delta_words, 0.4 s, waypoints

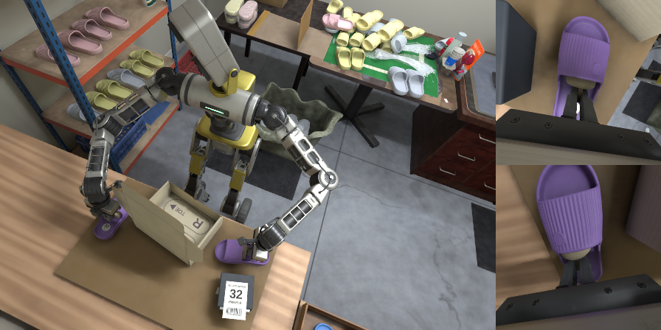R -423 1074 446, -3 100 -8, 94 0 -35, 7. L 132 1072 331, -25 97 3, 12 0 99, 7. Base. Camera 1912, 9 82 56, 99 -11 0

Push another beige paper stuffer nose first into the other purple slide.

R right 1 up 19 away 1 tipaway 0 close 7 L up 20 ccw 1 close 7 B500500500
